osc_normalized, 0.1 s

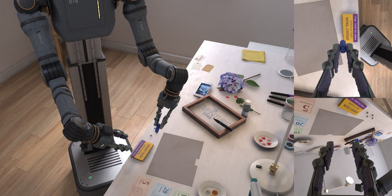R 561 17 178, -13 74 -66, -96 9 28, 40. L 494 194 161, 3 -33 -94, -75 -63 19, 14. Camera 1327 -172 990, -74 28 -61, 35 94 -1

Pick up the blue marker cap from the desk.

[-0.002, 0.042, 0.007, 0.076, -0.070, 0.056, 0.24, 0.060, -0.084, 0.035, -0.045, -0.020, -0.024, 1.00]
